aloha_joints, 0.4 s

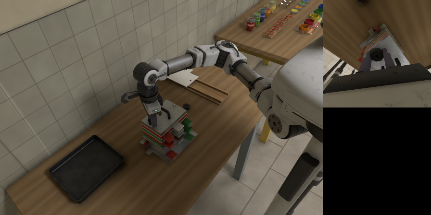R joints 19 94 -77 110 -82 101 -161, 607 272 164, 0 0 -100, 96 -27 0, 32. Torso joints 666. Base. Camera 53 582 856, 60 -39 -70, -60 -80 -7
[0.325, 1.632, -1.347, 1.928, -1.428, 1.756, -2.812, 0.29, 0.666, 0.000, 0.000, 0.000]

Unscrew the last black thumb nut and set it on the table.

[0.326, 1.654, -1.343, 1.923, -1.408, 1.753, -2.812, 0.20, 0.665, 0.000, 0.000, 0.000]
